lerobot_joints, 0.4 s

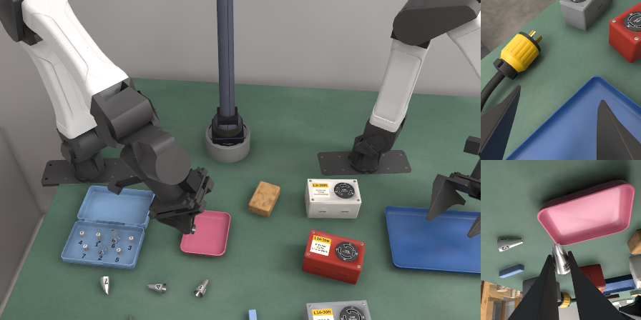R joints 41 -11 128 34 73 -28, 266 -83 872, 16 52 -84, -95 30 1, 15. L joints -56 0 133 54 33 53, 305 373 910, 65 -52 -55, -75 -52 -40, 75. Camera 770 -16 1579, -68 4 -73, 5 100 1
{"right_j1.pos": 40.8, "right_j2.pos": -10.7, "right_j3.pos": 128.3, "right_j4.pos": 33.9, "right_j5.pos": 73.1, "right_j6.pos": -27.6, "right_grip.pos": 21, "left_j1.pos": -55.7, "left_j2.pos": 0.5, "left_j3.pos": 132.8, "left_j4.pos": 53.6, "left_j5.pos": 33.5, "left_j6.pos": 53.1, "left_grip.pos": 100}

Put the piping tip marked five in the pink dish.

{"right_j1.pos": 50.8, "right_j2.pos": -8.3, "right_j3.pos": 135.6, "right_j4.pos": 20.9, "right_j5.pos": 80.8, "right_j6.pos": -14.6, "right_grip.pos": 17, "left_j1.pos": -55.7, "left_j2.pos": 0.5, "left_j3.pos": 132.8, "left_j4.pos": 53.6, "left_j5.pos": 33.5, "left_j6.pos": 53.1, "left_grip.pos": 100}
